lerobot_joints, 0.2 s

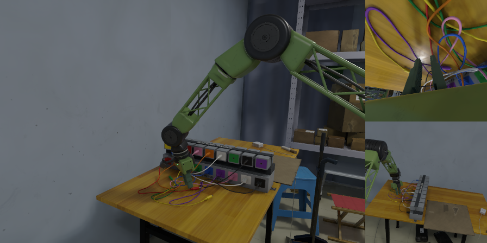R joints 0 53 87 -16 51 138, 931 -53 29, -16 -21 -96, 80 -60 0, 21. Torso joints 574. Base. Camera 457 751 472, 53 -83 -18, -84 -54 1
{"j1.pos": 0.1, "j2.pos": 52.8, "j3.pos": 87.1, "j4.pos": -15.7, "j5.pos": 50.6, "j6.pos": 138.2, "grip.pos": 20, "t1.pos": 574.2, "forward.pos": 0.0, "left.pos": 0.0, "turn_left.pos": 0.0}

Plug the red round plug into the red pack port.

{"j1.pos": 0.0, "j2.pos": 53.5, "j3.pos": 87.0, "j4.pos": -15.7, "j5.pos": 50.1, "j6.pos": 138.9, "grip.pos": 20, "t1.pos": 574.2, "forward.pos": 0.0, "left.pos": -0.1, "turn_left.pos": 0.0}
